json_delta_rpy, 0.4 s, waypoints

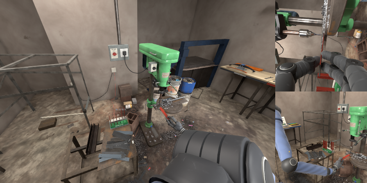R 461 -909 199, 97 -22 4, 3 -2 -100, 0, tips 0 -11 175, 15 9 177, -15 9 177. Base. Head -45 32. Camera 113 -74 1084, 60 -60 -53, -71 -71 0

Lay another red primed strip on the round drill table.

{"arm": {"position": {"x": 27.8, "y": -22.0, "z": -2.7}, "rotation": {"roll": 0.9, "pitch": -1.6, "yaw": 1.5}, "thumb": {"thumb_x": 0.0, "thumb_y": 23.1, "thumb_z": -12.1}, "index": {"index_x": 0.0, "index_y": -23.7, "index_z": -12.8}, "middle": {"middle_x": 0.0, "middle_y": -21.6, "middle_z": -11.7}}, "head": {"pan": 0.1, "tilt": 0.0}}
